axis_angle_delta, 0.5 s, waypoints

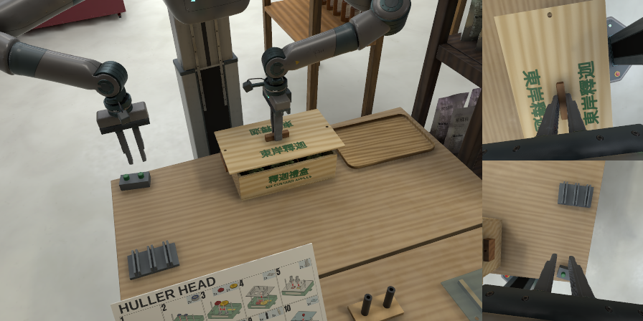R 386 -361 945, 0 1 -100, -10 -100 -1, 26. L 380 83 869, 0 0 -100, -100 10 0, 16. Base. Camera 1349 -341 1692, -72 22 -66, 35 93 -8

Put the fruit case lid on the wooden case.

right position: 0.0 0.0 0.0
left position: 0.0 0.1 -1.1; gripper: 0.0
base: 0.0 0.0 0.0
